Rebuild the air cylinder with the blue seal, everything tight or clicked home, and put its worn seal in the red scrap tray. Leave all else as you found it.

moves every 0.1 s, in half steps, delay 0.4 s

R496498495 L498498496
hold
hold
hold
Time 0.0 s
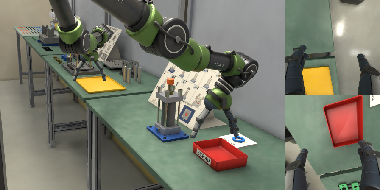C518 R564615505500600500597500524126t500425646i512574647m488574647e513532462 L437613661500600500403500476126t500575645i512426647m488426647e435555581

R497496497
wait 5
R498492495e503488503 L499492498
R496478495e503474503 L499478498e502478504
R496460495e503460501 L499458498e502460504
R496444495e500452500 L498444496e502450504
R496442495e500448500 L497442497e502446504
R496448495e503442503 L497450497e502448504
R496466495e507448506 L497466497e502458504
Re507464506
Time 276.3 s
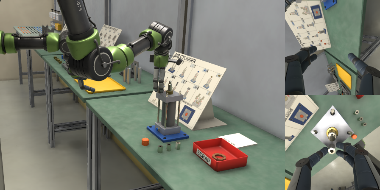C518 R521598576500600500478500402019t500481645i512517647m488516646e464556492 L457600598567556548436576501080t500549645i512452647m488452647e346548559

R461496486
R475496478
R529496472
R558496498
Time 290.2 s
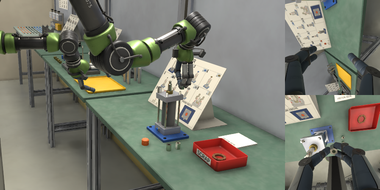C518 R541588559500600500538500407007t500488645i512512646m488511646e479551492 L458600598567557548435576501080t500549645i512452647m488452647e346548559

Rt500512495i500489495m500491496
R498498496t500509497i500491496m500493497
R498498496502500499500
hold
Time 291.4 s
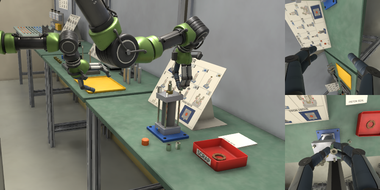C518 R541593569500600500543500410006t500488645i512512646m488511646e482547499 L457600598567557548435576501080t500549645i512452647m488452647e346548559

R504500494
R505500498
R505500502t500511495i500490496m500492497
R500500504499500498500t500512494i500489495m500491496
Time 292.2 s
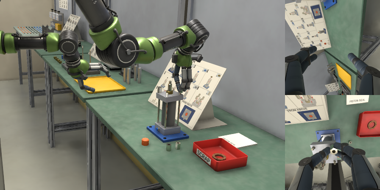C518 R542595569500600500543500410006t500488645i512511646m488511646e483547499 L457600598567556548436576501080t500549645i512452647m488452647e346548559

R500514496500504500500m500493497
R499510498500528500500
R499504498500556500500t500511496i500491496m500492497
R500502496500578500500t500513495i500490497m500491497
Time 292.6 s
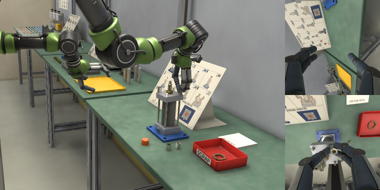C518 R541596569501600500543500410006t500488644i512511646m488511646e482547499 L458600598567557548435576501080t500549645i512452647m488452647e346548559

R500502496502582499500t500514494i500489496m500490496
R499502498502558499500t500515493
R498502496502530499500
Ri500489495
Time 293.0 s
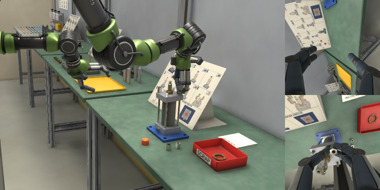C518 R541597570500600500524500403006t500488645i512511646m488511645e480549498 L457600598567556548436576501080t500549645i512452647m488452647e346548559

hold
R498502496500502500500
hold
hold
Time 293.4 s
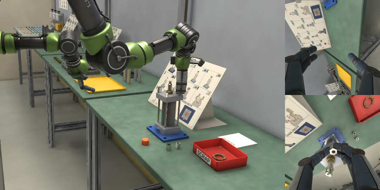C518 R542597570500600500493500400006t500488644i512510646m488510645e476552495 L457600598567557548436576501080t500549645i512452647m488452647e346548559

R498498495t500511495i500492497m500492497
R495496489500498500500t500504499i500497499m500497499
R478496475500492500500t500499500i500501500m500501500
R468496462500486500500t500499500i500502500m500503500
R504498470498482501500t500499499i500504500m500505500
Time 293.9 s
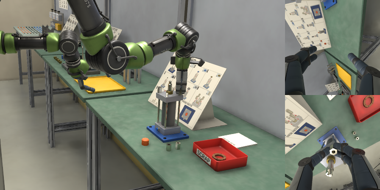C518 R542597570501600500492500400006t500488644i512510646m488510645e475552495 L457600598567556548436576501080t500549645i512452647m488452647e346548559

R550498494498480501500
R541498534500478500500t500504498
R495502554500478500500t500508497
R454502516500478500500t500505498i500502500
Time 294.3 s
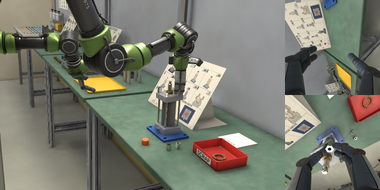C518 R539597567501600500497500400014t500481646i512511646m488511645e473553493 L458600599567557548435576500080t500549645i512452647m488452647e346548559

R455498461500480500500t500501500
R502496449501486502500m500494499
R547496477m500498500
R537496530500498500500
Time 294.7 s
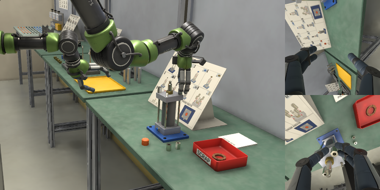C518 R542597571500600500510500401017t500483644i512514646m488521647e479549497 L458600598567557548435576501080t500549645i512452647m488452647e346548559

R498498555t500507498
R458502514t500507498
R457500458t500502500m500496499
R504500448t500500501m500492498
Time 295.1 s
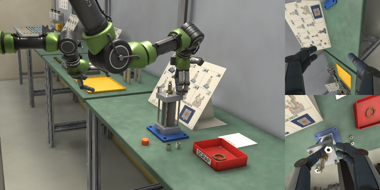C518 R542597567500600500519500402022t500477646i512516646m488515646e478551495 L456600598567556548436577500080t500549645i512452647m488452647e346548559

R550494480m500498499
R536496532t500502499
R498498555t500507497
R458502514t500507497
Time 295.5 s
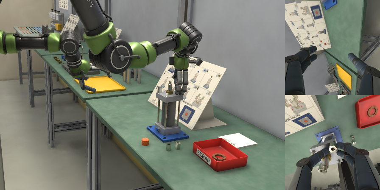C518 R539597567500600500518500402016t500484645i512517646m488517646e477551496 L458600598567557548435576501080t500549645i512452647m488452647e346549559

R457500458t500502499
R505498446t500500501i500499500m500493499
R547496477t500499501
R536494532m500499500
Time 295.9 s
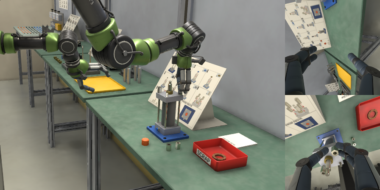C518 R542597572500600499518499402020t500483645i512516646m488522647e480548498 L457600598567556548436576501080t500549645i512452647m488452647e346548559

R498498555t500507498
R460502513t500507498m500501500
R457500458t500502499
R505498447t500499500m500494498
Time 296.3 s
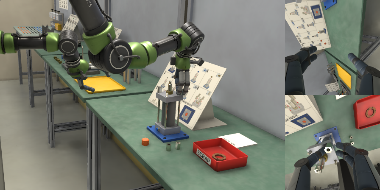C518 R542597567500600500519500402023t500476647i512516646m488515646e478551495 L457600598567556548436577501080t500549645i512452647m488452647e346548559

R548496479t500499500
R536494532m500499500
R498498555t500507498
R458502514t500507499
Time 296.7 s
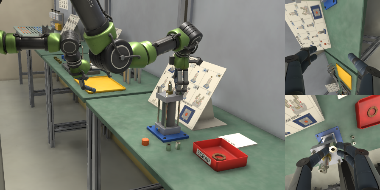C518 R539597567500600500518500402017t500483645i512517646m488517646e477551496 L459600598567557548435576501080t500549645i512452647m488452647e346549559

R457500458t500502500
R505498446m500494498
R547496477t500499500
R536494532m500499500
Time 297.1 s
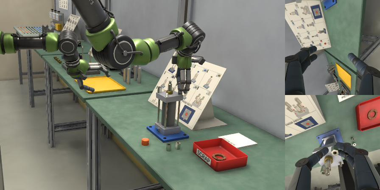C518 R542597572500600499518500402020t500482645i512517646m488522648e480548498 L457600598567556548436576501080t500549645i512452647m488452647e346548559

R498498555t500507498
R460502513t500507498m500501500
R459500457t500502500m500497499
R505498447t500499500m500495498
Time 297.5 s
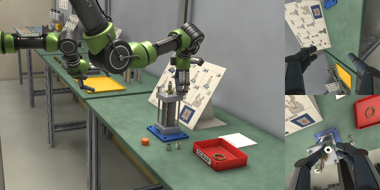C518 R542597567500600500519500402024t500476647i512517646m488516646e478551495 L457600598567556548436577501080t500549645i512452647m488452647e346548559

R547496477m500498500
R536494532
R496498556t500507498
R458502514t500507499
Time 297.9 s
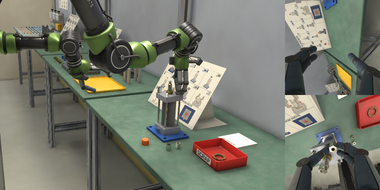C518 R539597567500600500518500402018t500483645i512517646m488518646e477551496 L459600598567557548435576501080t500549645i512452647m488452647e346549559

R457500458t500502500i500501500m500497499
R505498446i500499500m500494498
R547496477t500499500m500498499
R536494532
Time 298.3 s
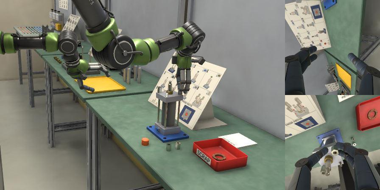C518 R542597572500600499518500402021t500481645i512517646m488522648e480548498 L457600598567556548436576501080t500549645i512452647m488452647e346548559

R502496560t500506498
R480502533t500507498
R488500488t500502500m500498500
R497498469m500492498
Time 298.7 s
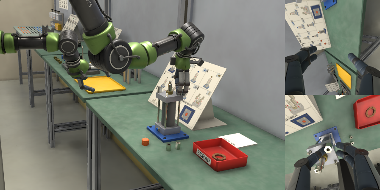C518 R542597567500600500519500402024t500475647i512517647m488516646e478551495 L457600598567556548436577501080t500549645i512452647m488452647e346548559

Rt500499501m500493499
R496496491t500499500m500498500
hold
Rm500501500
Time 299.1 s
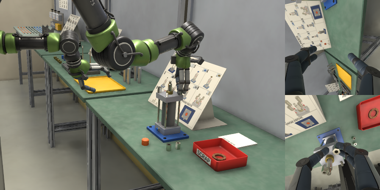C518 R542597570500600500518500402019t500483645i512517647m488520647e479549498 L458600598567557548435576501080t500549645i512452647m488452647e346549559

hold
hold
R500498496
hold
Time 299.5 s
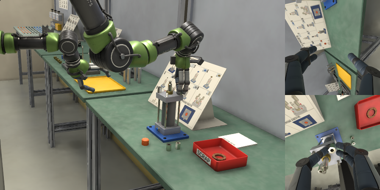C518 R541597569500600500518500402018t500482645i512517647m488516647e478550496 L457600598567556548436576501080t500549645i512452647m488452647e346548559

hold
hold
Rt500501500
hold
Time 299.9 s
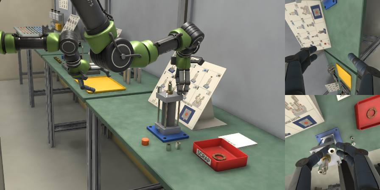C518 R541597569500600500518500402019t500481645i512517647m488517646e478550496 L458600598567557548435576501080t500549645i512452647m488452647e346548559

hold
R479500481t500502500
R468500468
R507500475
R555498500
R542496541t500503499
R504498559
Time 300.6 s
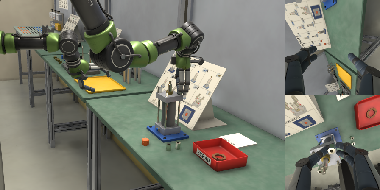C518 R541597568500600500518500402019t500481646i512517647m488517646e478550496 L458600598567557548435576501080t500549645i512452647m488452647e346548559

R461502515t500508498
R457500458t500501500
R505498446t500499500
R546496475
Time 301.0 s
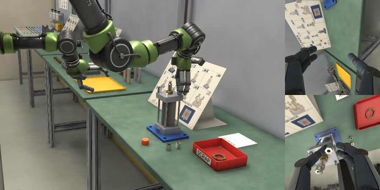C518 R543597568500600500519500402023t500477647i512517647m488517646e480549496 L456600598567556548436577501080t500549645i512452647m488452647e346548559

R537496530t500502499
R498498555t500507498
R459502516t500507498
R460500459t500502500
